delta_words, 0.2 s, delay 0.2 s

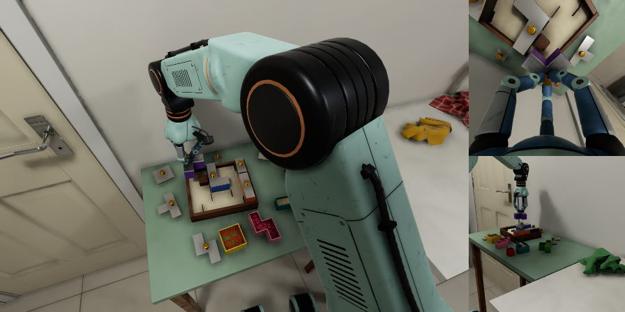R -138 497 425, -3 100 -3, -91 -3 -41, 8, tips 0 -11 145, 10 6 146, -12 7 146. Base. Camera 638, 0 76 65, 100 0 0

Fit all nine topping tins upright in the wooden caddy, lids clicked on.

R right 1 down 5 away 6 ccw 3 open 23t500528481i466480469m535479469 B500500500
